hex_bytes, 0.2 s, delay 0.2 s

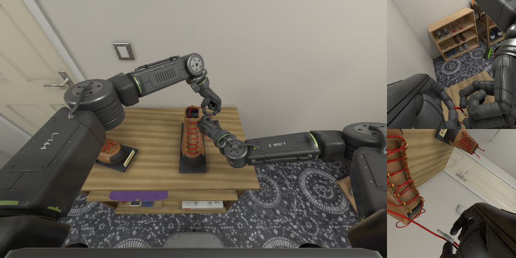R 64 424 403, 17 16 97, -99 3 17, 5, tips 15 26 91, 15 53 91, 5 36 62, -9 34 56, -18 33 50. L 64 407 408, -13 95 -28, -98 -17 -13, 0, tips 15 -33 91, 16 -42 92, 6 -37 55, -8 -36 48, -18 -34 44. Base. Head 0 50. Camera 718, 0 77 64, 100 0 0

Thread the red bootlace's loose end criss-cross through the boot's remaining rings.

800800800800800800FE17F381A80D8007D580D800800800800800800800800800800800800800800800FFC800800800800800800800800800800800800800800800800800800800800
